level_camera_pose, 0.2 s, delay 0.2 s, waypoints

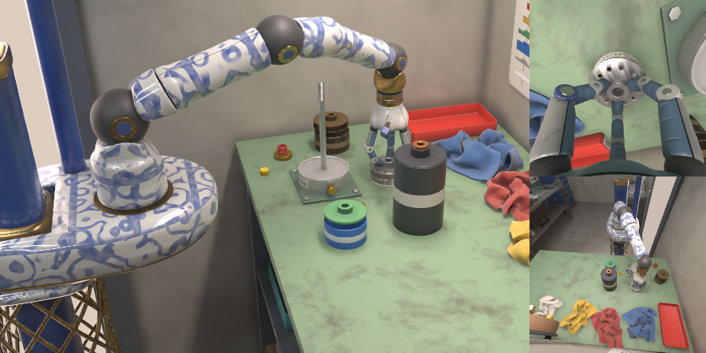R 238 876 1597, 0 100 1, -73 0 69, 27, tips 0 -21 146, 19 11 146, -19 10 146. Base. Camera 926, -3 49 87, 100 7 0
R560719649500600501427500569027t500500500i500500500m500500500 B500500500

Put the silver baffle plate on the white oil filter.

R560719649500600501427500569029t500498500i500501500m499500500 B500501500
